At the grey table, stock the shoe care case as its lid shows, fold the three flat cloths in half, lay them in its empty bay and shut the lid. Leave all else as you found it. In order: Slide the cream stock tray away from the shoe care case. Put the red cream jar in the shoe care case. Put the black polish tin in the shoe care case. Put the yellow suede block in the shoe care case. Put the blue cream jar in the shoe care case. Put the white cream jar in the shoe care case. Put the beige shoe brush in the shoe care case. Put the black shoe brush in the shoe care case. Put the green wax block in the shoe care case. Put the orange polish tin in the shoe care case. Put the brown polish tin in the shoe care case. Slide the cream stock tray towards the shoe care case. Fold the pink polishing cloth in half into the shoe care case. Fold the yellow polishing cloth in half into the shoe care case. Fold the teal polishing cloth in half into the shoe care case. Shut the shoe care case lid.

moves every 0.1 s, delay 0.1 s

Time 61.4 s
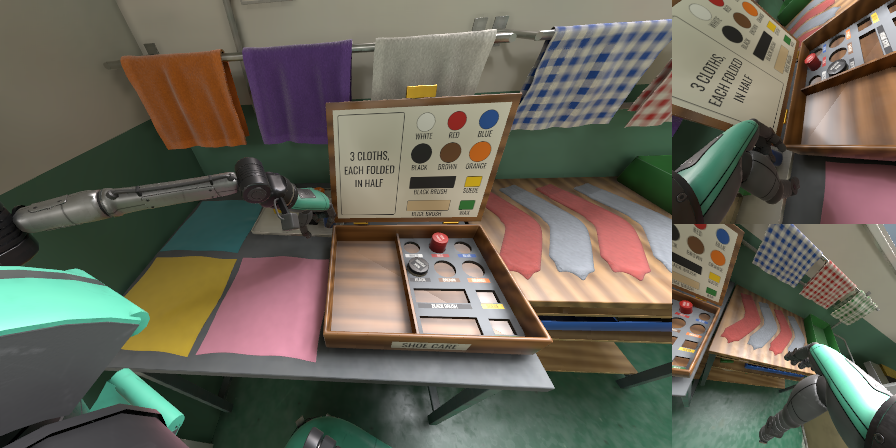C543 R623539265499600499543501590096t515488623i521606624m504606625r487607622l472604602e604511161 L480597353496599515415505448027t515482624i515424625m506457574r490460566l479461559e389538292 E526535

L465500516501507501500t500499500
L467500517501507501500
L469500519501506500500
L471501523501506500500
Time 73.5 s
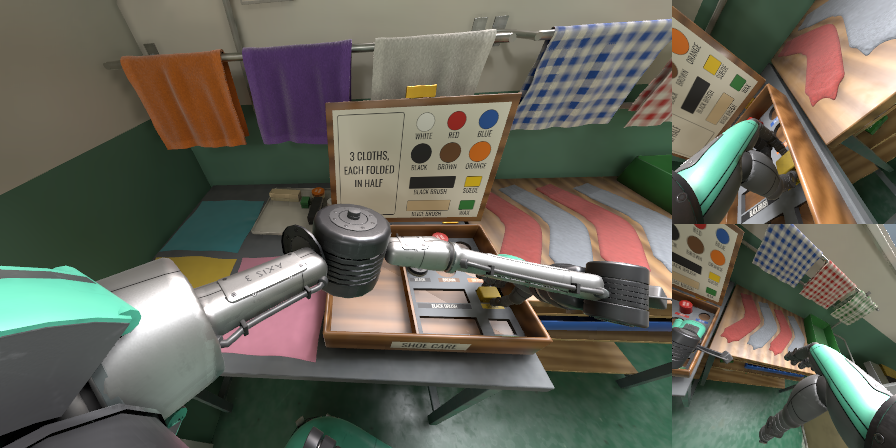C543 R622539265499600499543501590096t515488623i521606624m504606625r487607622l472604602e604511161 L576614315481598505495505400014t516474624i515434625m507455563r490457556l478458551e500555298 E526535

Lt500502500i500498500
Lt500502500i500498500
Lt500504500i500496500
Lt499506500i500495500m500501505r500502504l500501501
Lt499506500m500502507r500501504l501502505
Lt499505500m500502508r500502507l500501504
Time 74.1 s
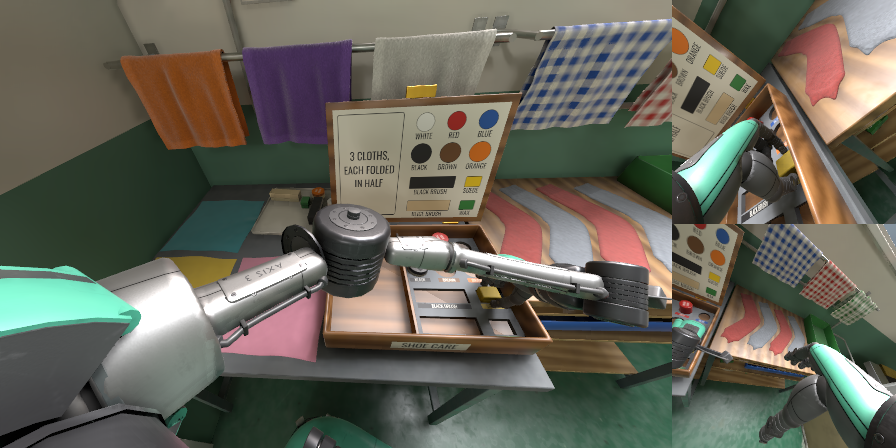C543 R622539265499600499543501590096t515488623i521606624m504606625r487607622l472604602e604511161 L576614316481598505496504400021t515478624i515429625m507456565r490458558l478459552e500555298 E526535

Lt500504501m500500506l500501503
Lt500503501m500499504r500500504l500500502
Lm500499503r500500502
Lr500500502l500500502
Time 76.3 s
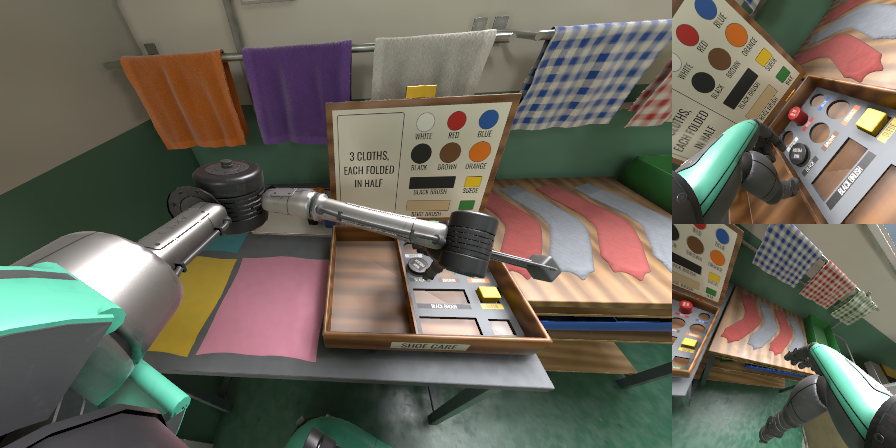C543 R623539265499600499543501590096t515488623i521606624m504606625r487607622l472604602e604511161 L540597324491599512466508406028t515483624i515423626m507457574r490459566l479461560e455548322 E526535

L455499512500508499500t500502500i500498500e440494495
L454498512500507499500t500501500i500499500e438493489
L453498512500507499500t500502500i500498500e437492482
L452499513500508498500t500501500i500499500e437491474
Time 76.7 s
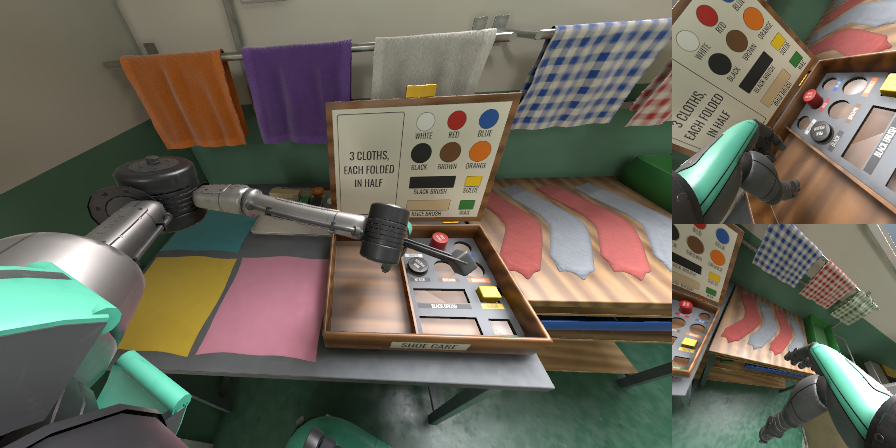C543 R622539265499600499543501590096t515488623i521606624m504606625r487607622l472604602e604511161 L521596329494599514456510411031t515485624i515422626m507457574r490459566l479461560e429545320 E526535

L453499513500508498500t500501500i500499500
L454499514500507498500
L456499515501507499500t500501500i500499500
L458499515501507499500
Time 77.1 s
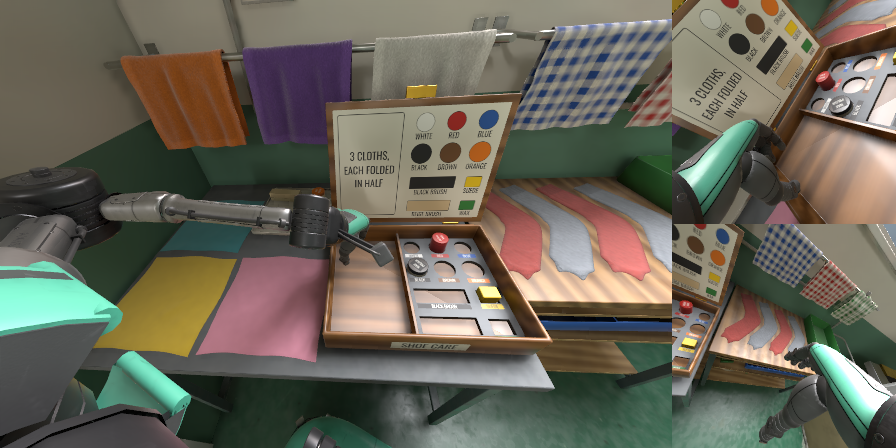C543 R623539265499600499543501590096t515488623i521606624m504606625r487607622l472604602e604511161 L501596335499599514446511417032t514486624i515421625m507457574r490459566l479461560e403541307 E526535

L461499516500507498500t500502500i500498500
L465499517500508498500t501501500i500499500
L470499518500508498500t501502500i500498500
L474500519500507498500
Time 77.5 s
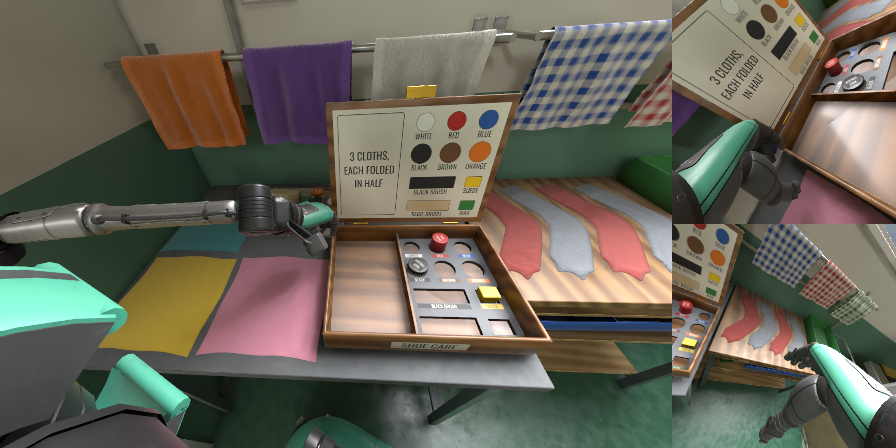C543 R623539265499600499543501590096t515488623i521606624m504606625r487607622l472604602e604511161 L485596341502599515437513423034t514487624i515419625m507457574r490459566l479461560e388537290 E526535

L479500522501507499500t500501500
L484500526501507499500
L488502533500507499500
L491504540500506499500
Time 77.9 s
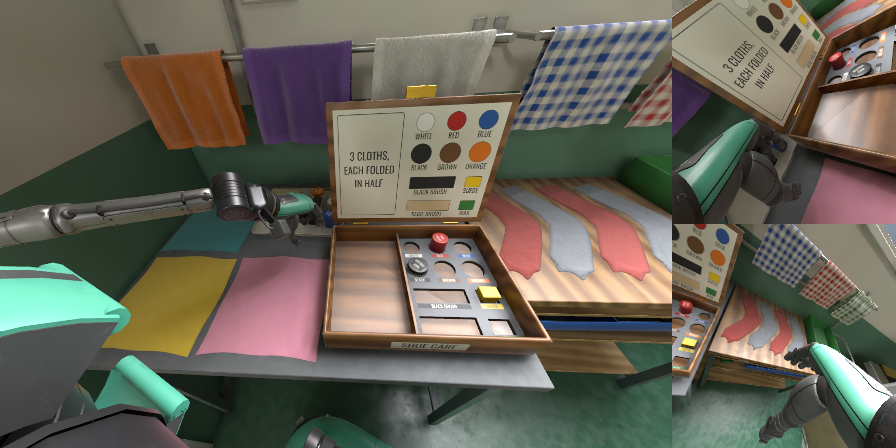C543 R623539265499600499543501590096t515488623i521606624m504606625r487607622l472604602e604511161 L476596351506599516430515431036t515488624i515418625m507457574r490459566l479461560e384536284 E526535

L493505544501506498500
L496506544501506498500
L505507539501505499500
L517509533
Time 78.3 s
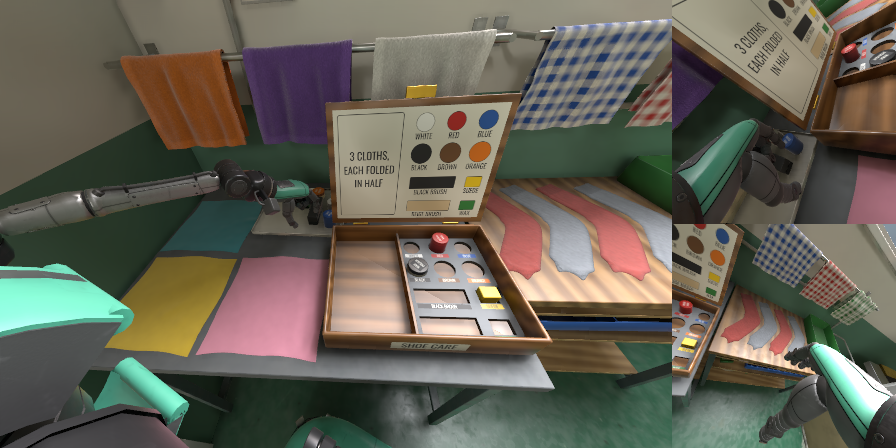C543 R623539265499600499543501590096t515488623i521606624m504606625r487607622l472604602e604511161 L472598368510598515424517437036t515488624i515418625m507457574r490459566l479461560e388538291 E526535

L527512526e526505530
L532514520e527506527
L526516514e522506520
L515520506
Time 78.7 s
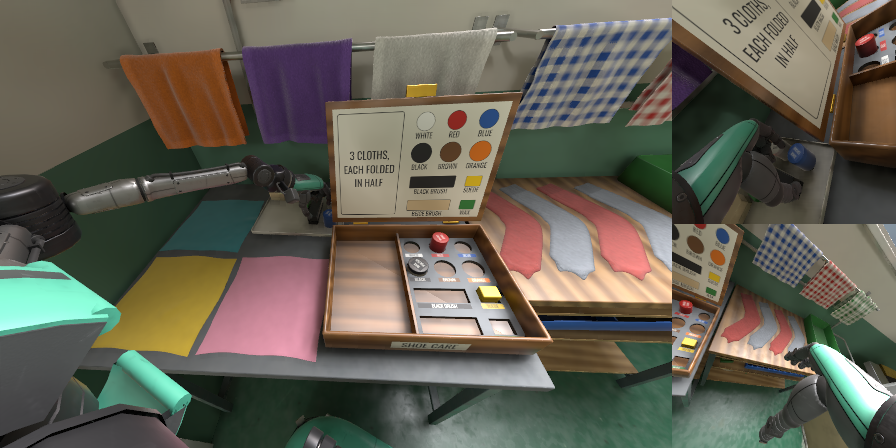C543 R622539265499600499543501590096t515488623i521606624m504606625r487607622l472604602e604511161 L482603380510598515422517439036t515488624i515418625m507457574r490459566l479461560e399540303 E526535

L506519501
L502515500
L501510500
hold
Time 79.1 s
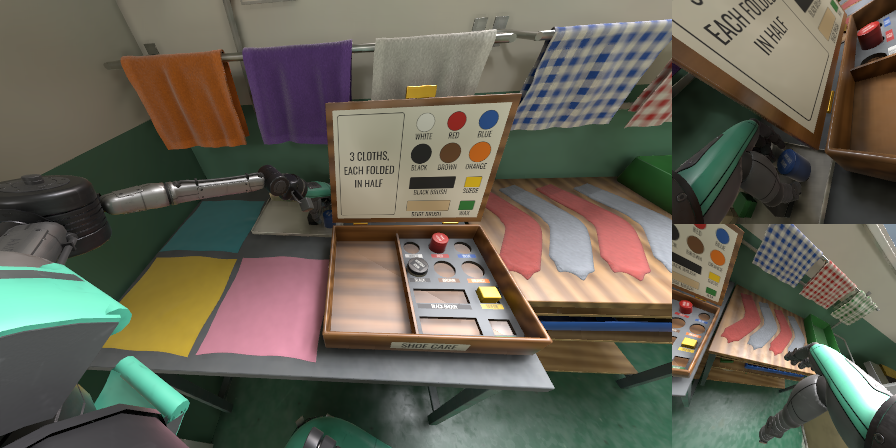C543 R623539265499600499543501590096t515488623i521606624m504606625r487607622l472604602e604511161 L487610382510598515423517439036t515488624i515418625m507457574r490459566l479461560e403543307 E526535

hold
hold
Lt500499500i500501500
L500500500t500493500i500507500m500500499r500500499l500500499
L501500500t500497500i500503500m499500500l500499500
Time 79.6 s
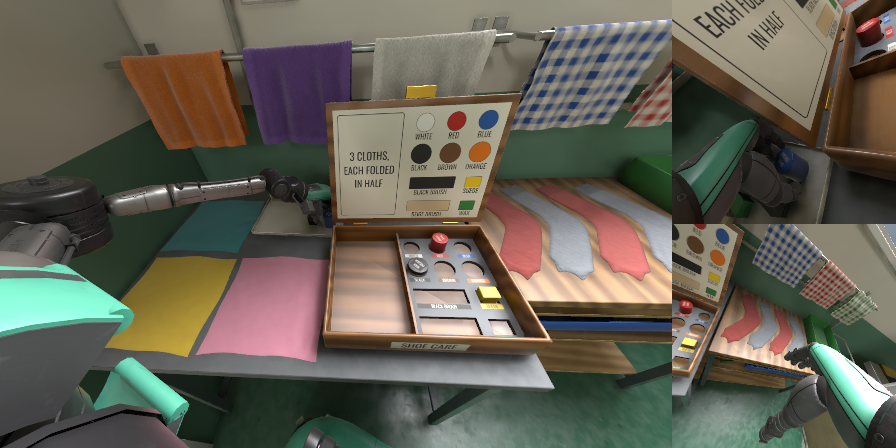C543 R623539265499600499543501590096t515488623i521606624m504606625r487607622l472604602e604511161 L487612382510598515423518439035t515488624i515418625m507457574r490459566l479461560e404544307 E526535

Lt500495500i500504500
L501500500t500501500i500499500m500500501l500500501
Lt500501500i500502500
Lt500496500i500505500
hold
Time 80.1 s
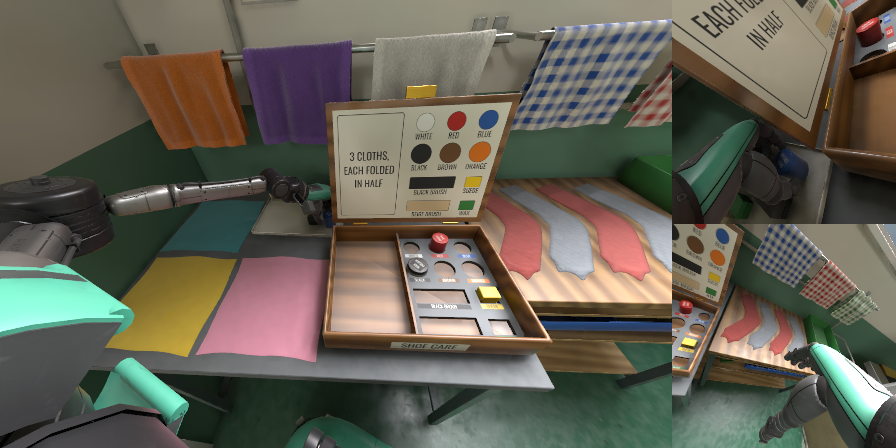C543 R623539265499600499543501590096t515488623i521606624m504606625r487607622l472604602e604511161 L487612382510598515423518439030t515484624i515422626m506457574r490459566l479461560e404544307 E526535

Li500506500
Lt500496500i500506500r500500501
Lt500499500i500501500
Lt500494499i501506499m500500499r499500500l500500499
Lt501486497i502513496m500500497r500500497l500500497
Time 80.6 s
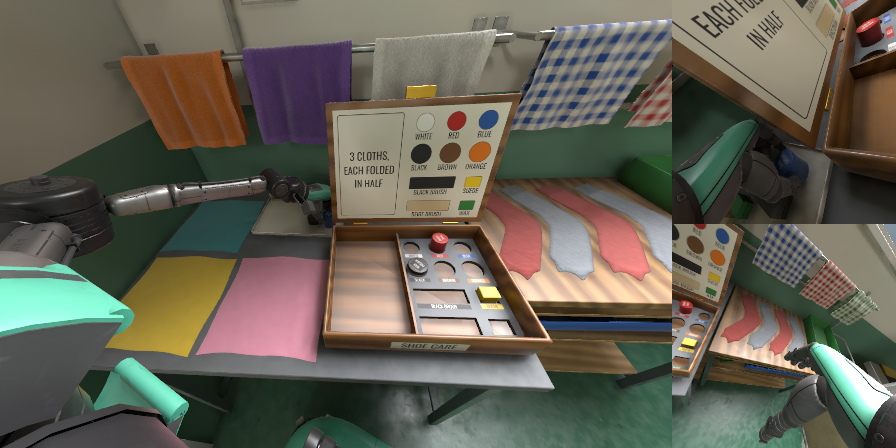C543 R623539265499600499543501590096t515488623i521606624m504606625r487607622l472604602e604511161 L487612382510598515423518439023t515481625i515428626m506457574r490459566l479461560e404544307 E526535

Lt502480495i503521494l501500497
Lm500500497r500500497
Lt501480495m500500497r500500497l501499497
Lm500500497r500500497
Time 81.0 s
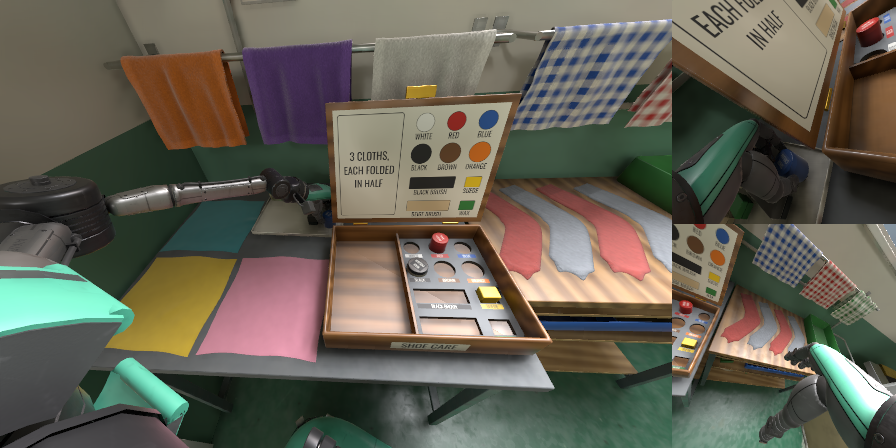C543 R623539265499600499543501590096t515488623i521606624m504606625r487607622l472604602e604511161 L487612382510598515423517439021t516479624i516429625m506456570r490460563l479461557e404544307 E526535

Lm500500497r500500497
Lm500500497r500500497l500500498
hold
Lt502480495m500500497r500499497l500500498
L499496500
L499491500m500500497l500499498
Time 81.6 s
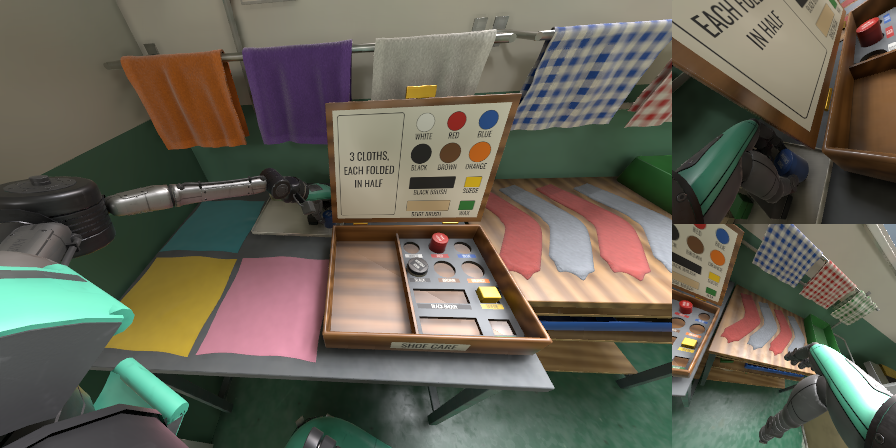C543 R623539265499600499543501590096t515488623i521606624m504606625r487607622l472604602e604511161 L487612382510598515423518439021t515479624i516429625m507456566r490460559l479460553e404544307 E526535

L498484500
L496479500m500499498r499499499
L490476497
L484476494
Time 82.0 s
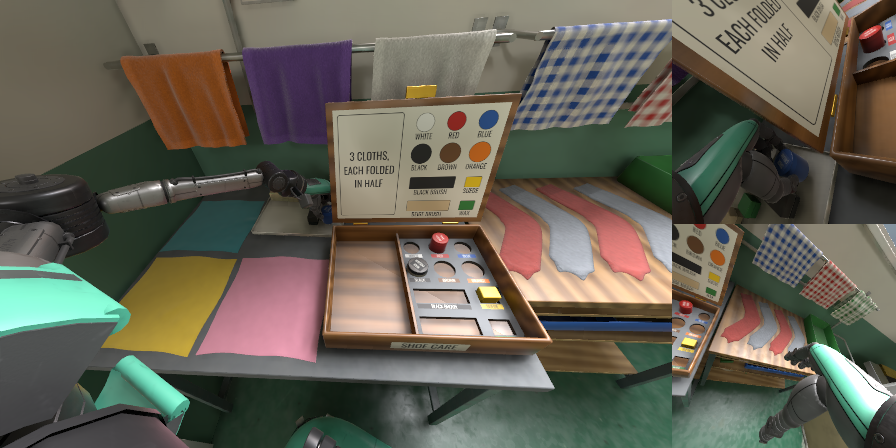C543 R623539265499600499543501590096t515488623i521606624m504606625r487607622l472604602e604511161 L486606382510598515423518439021t515479624i516429625m507456563r490459557l478459552e402542306 E526535

L475477487
L468478479
L473482472
L485487466
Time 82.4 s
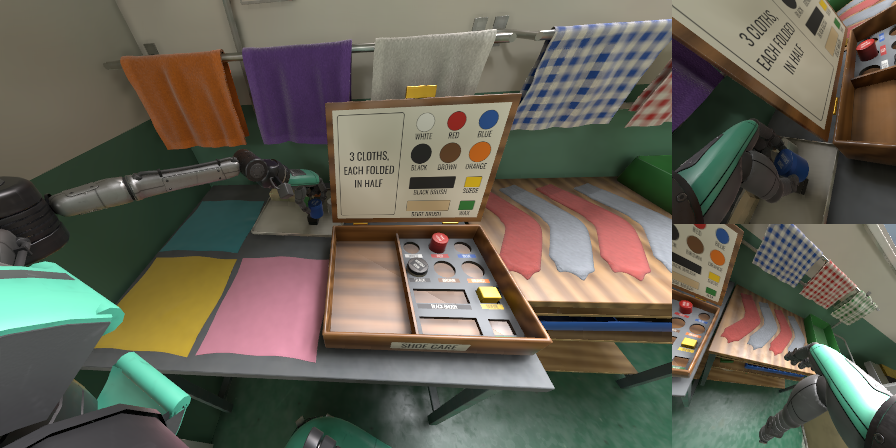C543 R623539265499600499543501590096t515488623i521606624m504606625r487607622l472604602e604511161 L476596377510598516423518439021t516479624i516429625m507455563r490458557l478459551e393539298 E526535

L497491460
L504493454499501500500
L509495454
L512496459
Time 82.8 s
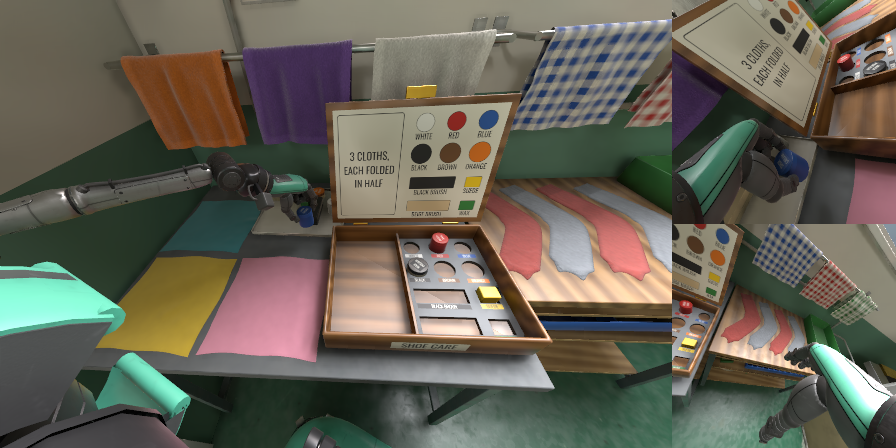C543 R623539265499600499543501590096t515488623i521606624m504606625r487607622l472604602e604511161 L473592361510598516422518439021t516479624i516429625m507455563r490458557l478459551e385536286 E526535

L515498471
L519499483
L525500491499499500500
L531500493
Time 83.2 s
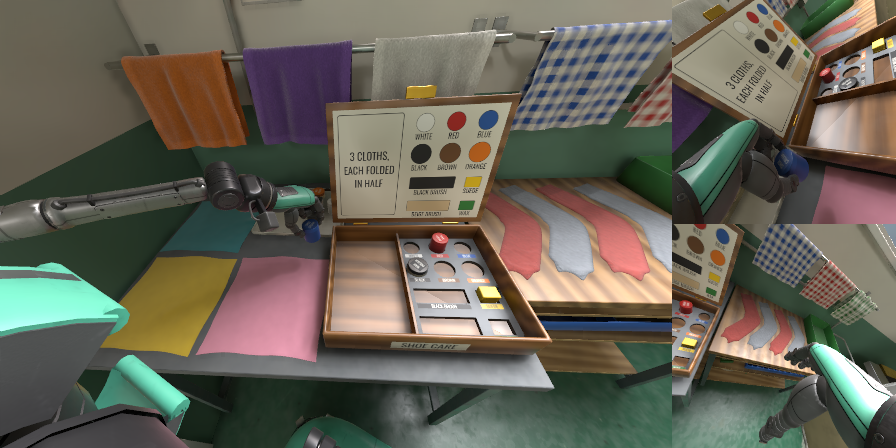C543 R623539265499600499543501590096t515488623i521606624m504606625r487607622l472604602e604511161 L480591348510598515422518440021t516479624i516429625m507455563r490458557l478459551e384535284 E526535

L537500493
L542499492
L545499493e529506535
L547500494500499500500e533503536
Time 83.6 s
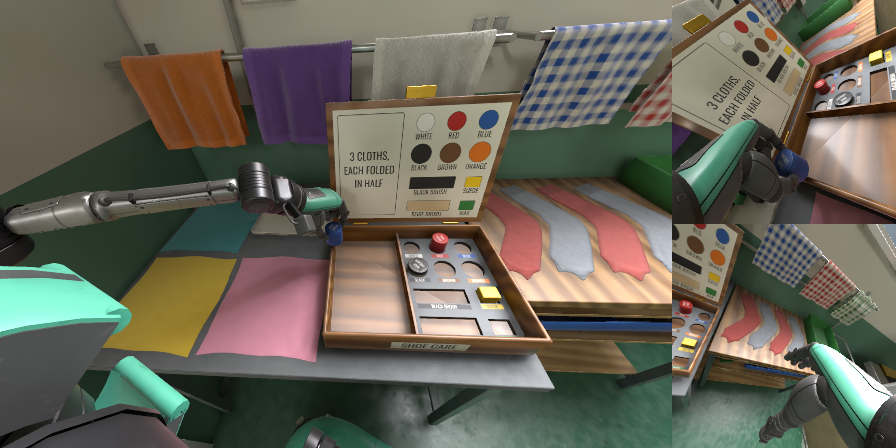C543 R623539265499600499543501590096t515488623i521606624m504606625r487607622l472604602e604511161 L495591345510598515423517439021t516479624i516429625m507455563r490458557l478459551e391538295 E526535

L548499494
L548499494
L546499495
L544500496500499500500
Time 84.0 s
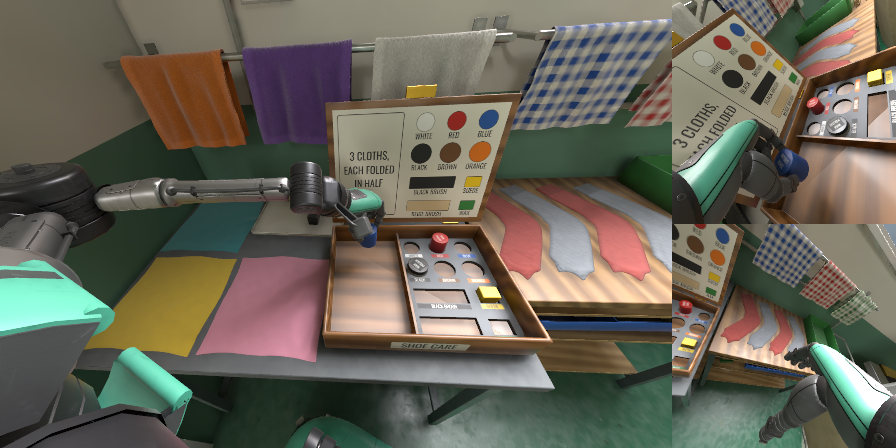C543 R622539265499600499543501590096t515488623i521606624m504606625r487607622l472604602e604511161 L515591342510598515423517438021t516479624i516429625m507455563r490458557l478459551e407540310 E526535

L544500497
L545500499e544502518
L547500501e546501515
L548500503e548504511
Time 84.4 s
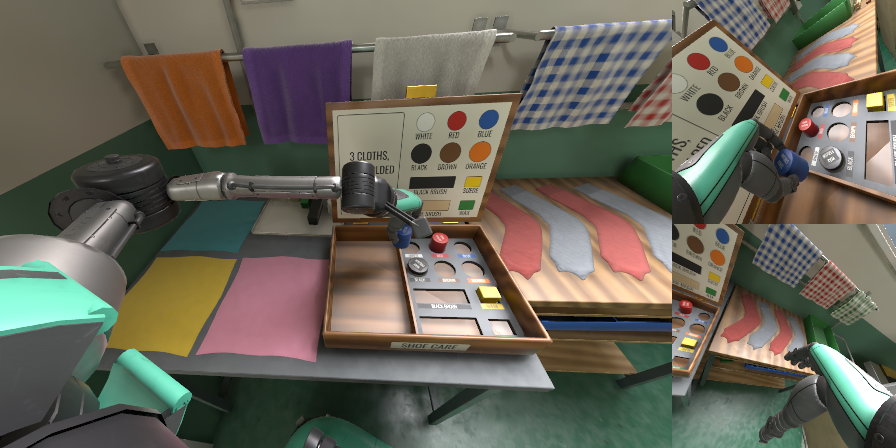C543 R622539265499600499543501590096t515488623i521606624m504606625r487607622l472604602e604511161 L534591341510599514424516437021t516479624i516429625m507455563r490458557l478459551e426543319 E526535

L548502505501499499500e548504508
L547503506
L545503507
L542503508
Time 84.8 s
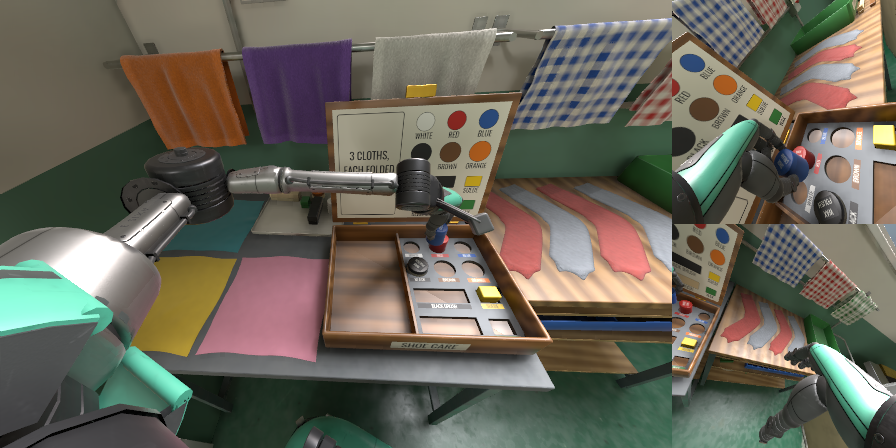C543 R622539265499600499543501590096t515488623i521606624m504606625r487607622l472604602e604511161 L555592343510598515425517437021t516479624i516429625m507455563r490458557l478459551e446544323 E526535

L535505508500499500500
L529505508
L522507508
L516510507
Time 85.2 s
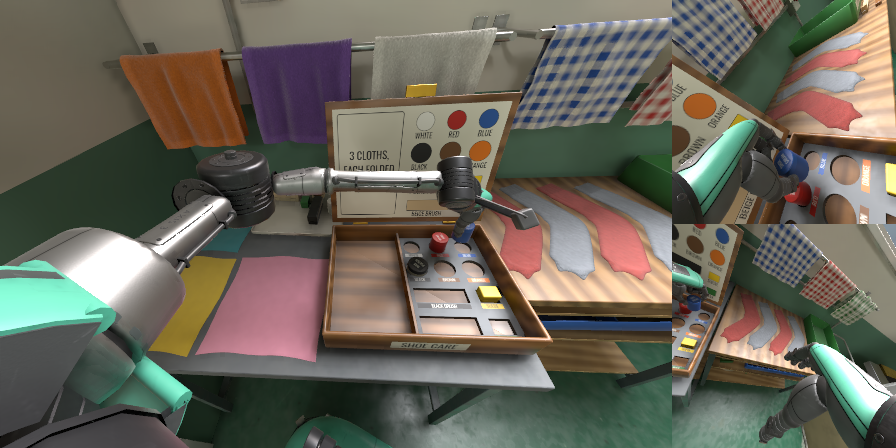C543 R622539265499600499543501590096t515488623i521606624m504606625r487607622l472604602e604511161 L570594347509599514425516436021t516479624i516429625m507455563r490458557l478459551e462545321 E526535

L511515507e512504496
L509520506
L505520505
L502517504
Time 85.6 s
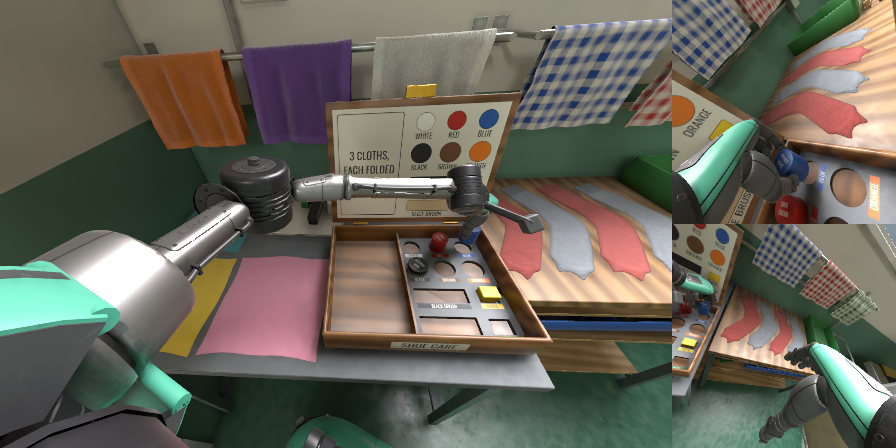C543 R622539265499600499543501590096t515488623i521606624m504606625r487607622l472604602e604511161 L576600350509598515425517436021t516479624i516429625m507455563r490458557l478459551e469548319 E526535

L501510503
hold
hold
Lt503480495i502519495r500499499l500499499
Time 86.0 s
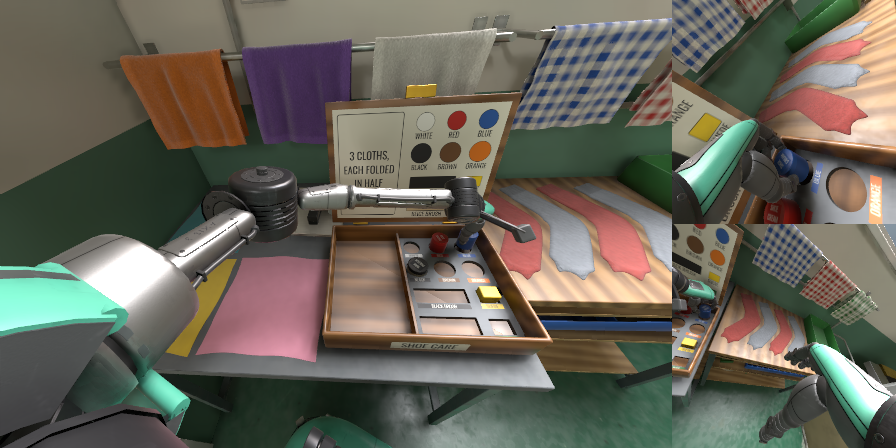C543 R622539265499600499543501590096t515488623i521606624m504606625r487607622l472604602e604511161 L577606351509598515425517436021t516479624i516429625m507455563r490458557l478459551e470550318 E526535

hold
hold
hold
L500502500
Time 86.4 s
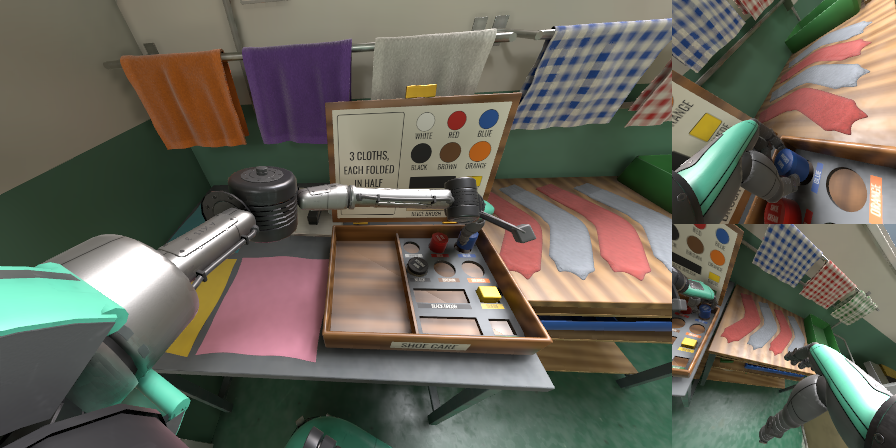C543 R622539265499600499543501590096t515488623i521606624m504606625r487607622l472604602e604511161 L577605351510598515425517436021t517479624i515429625m507455563r490457556l478458551e470550318 E526535

L500504500
L500506500
L500505500
L499505499
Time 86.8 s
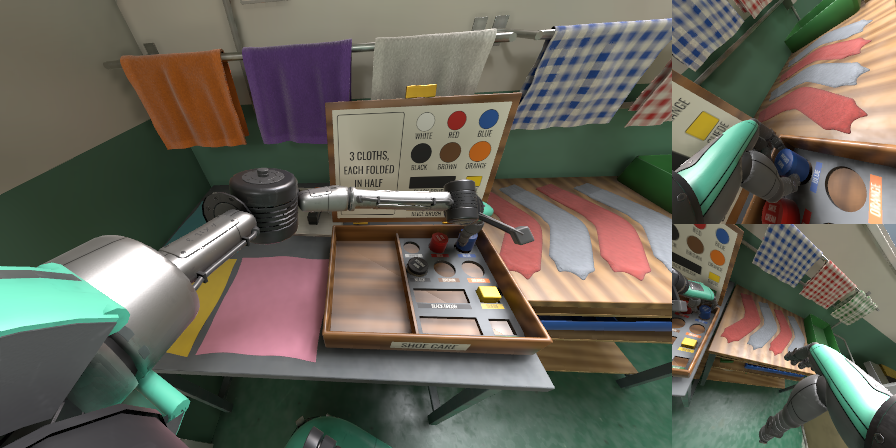C543 R622539265499600499543501590096t515488623i521606624m504606625r487607622l472604602e604511161 L577607351509598515425517436021t517479624i515429625m507455563r490457556l478458551e470551318 E526535

L499505499
L500506500t500480495
L500505500
L500505500
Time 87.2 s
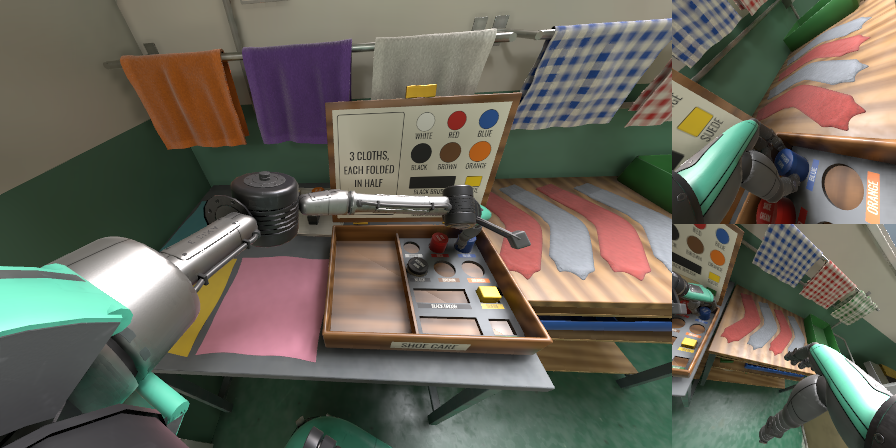C543 R622539265499600499543501590096t515488623i521606624m504606625r487607622l472604602e604511161 L577610351510598515425517436021t517479624i515429625m507455563r490457556l478458551e470552318 E526535

L500504500
hold
L499502500
L500500500
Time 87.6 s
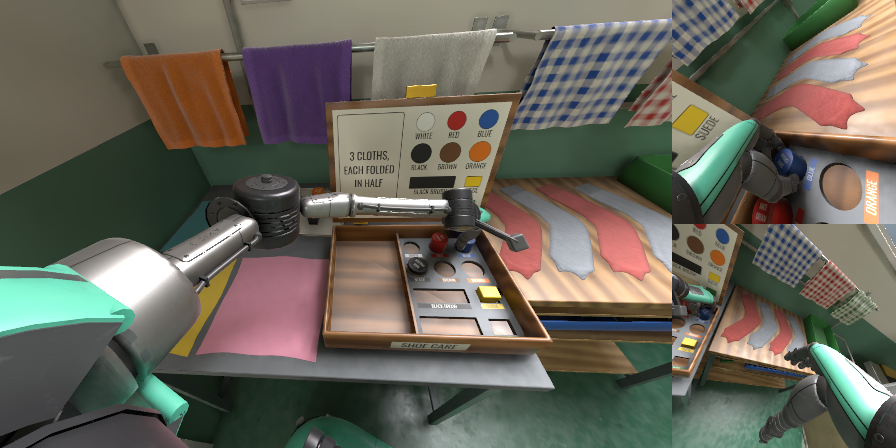C543 R622539265499600499543501590096t515488623i521606624m504606625r487607622l472604602e604511161 L577611351510598515425517436021t516478624i515429625m507455563r490457556l478458551e471553318 E526535

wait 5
L499500500t500490498i501510498
Lt501500500i500501500
L499500499t500501500i500499500
Lt500502500i500499500
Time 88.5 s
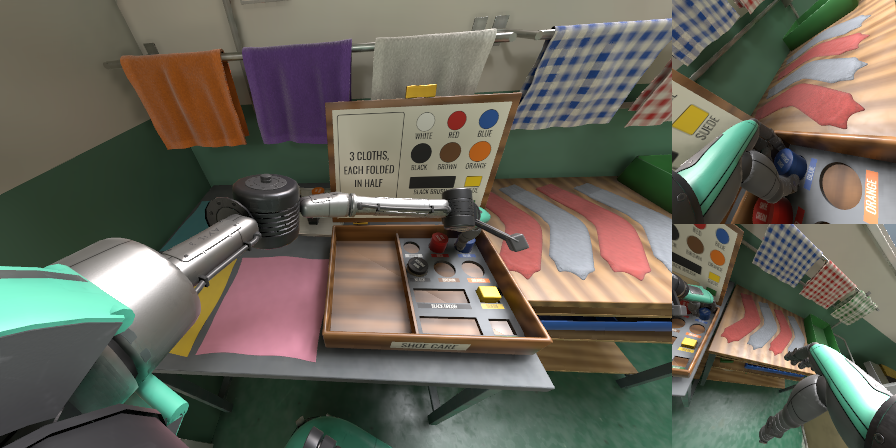C543 R622539265499600499543501590096t515488623i521606624m504606625r487607622l472604602e604511161 L577611351509598515425517436023t516479624i515428625m507455563r490457556l478458551e471553318 E526535

Lt500502500i500498500
Lt500503500i500498500
Li500498500
Lm500501502r500501502l500501501
Lt499501500i500499500m500501506r500501504l500502504
Li500499500m500502507l501503504
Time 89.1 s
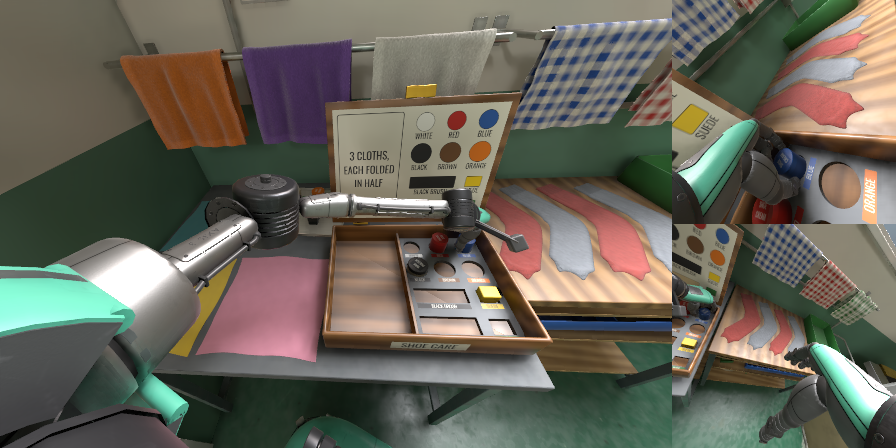C543 R622539265499600499543501590096t515488623i521606624m504606625r487607622l472604602e604511161 L577611350509598515425517436027t516483624i515424625m507456564r490458557l478459551e470553318 E526535

Lm500501507r500501506l501501505
Li500499500m500500506
Lr500500504l500500502
L500499500r500500502l500500502
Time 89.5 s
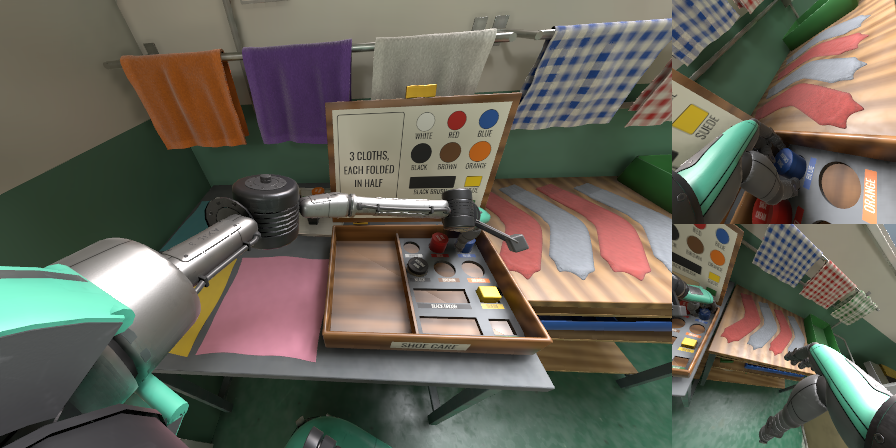C543 R622539265499600499543501590096t515488623i521606624m504606625r487607622l472604602e604511161 L577611350509598515425517436028t516483624i515423625m507457572r490459563l478460557e470553318 E526535

L499494500r500500502
L499487500l501500502
L499481500
L499478499r500501501
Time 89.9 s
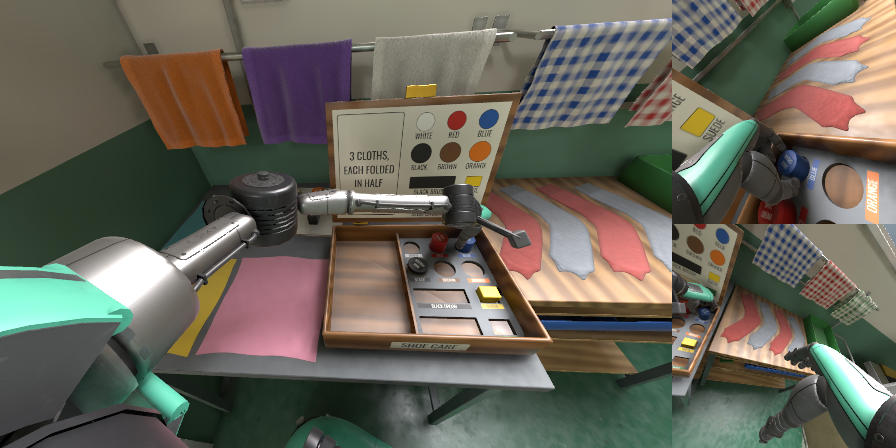C543 R622539265499600499543501590096t515488623i521606624m504606625r487607622l472604602e604511161 L577607350509598515425517436028t516483624i515423625m507457574r490459565l479461559e470552318 E526535

L495480497l500500501
L490485495501501501500t499501500i500499500
L480488494501501502500
L471489491501501503500t500502500
